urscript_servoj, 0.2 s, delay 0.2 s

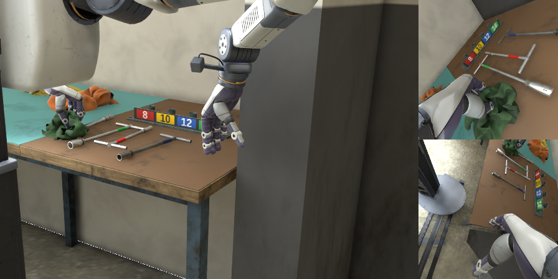R joints -15 102 -16 138 77 -47 -18, 286 -328 102, -13 -37 -92, 35 85 -39, 96, tips 15 -12 123, 21 106 124, 4 106 125, -13 107 122, -28 104 102. L joints 4 68 -37 130 34 -49 32, 393 240 34, -1 0 -100, -89 45 1, 3, tips 17 -41 123, 21 -60 126, 4 -60 125, -13 -54 122, -28 -55 109. Torso joints 724. Camera -650 -815 439, 83 47 -29, 50 -87 3
servoj([-0.2553, 1.7843, -0.2832, 2.4171, 1.3519, -0.8173, -0.3084]) # right
rq_move(0) # right
set_thumb([0.015, -0.012, 0.123]) # right
set_index([0.021, 0.106, 0.124]) # right
set_middle([0.004, 0.106, 0.125]) # right
set_ring([-0.013, 0.107, 0.122]) # right
set_little([-0.028, 0.104, 0.102]) # right
servoj([0.0724, 1.1826, -0.6426, 2.2650, 0.5903, -0.8572, 0.5574]) # left
rq_move(246) # left
set_thumb([0.017, -0.041, 0.123]) # left
set_index([0.021, -0.060, 0.126]) # left
set_middle([0.004, -0.060, 0.125]) # left
set_ring([-0.013, -0.054, 0.122]) # left
set_little([-0.028, -0.055, 0.109]) # left
set_torso([0.724])

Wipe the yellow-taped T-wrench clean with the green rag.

servoj([-0.2648, 1.7724, -0.2677, 2.4109, 1.3549, -0.8295, -0.3144]) # right
servoj([0.1113, 1.0271, -0.6963, 2.2293, 0.5005, -0.9500, 0.5448]) # left
rq_move(255) # left
set_thumb([0.017, -0.058, 0.115]) # left
set_index([0.020, -0.044, 0.120]) # left
set_middle([0.004, -0.055, 0.123]) # left
set_ring([-0.012, -0.053, 0.122]) # left
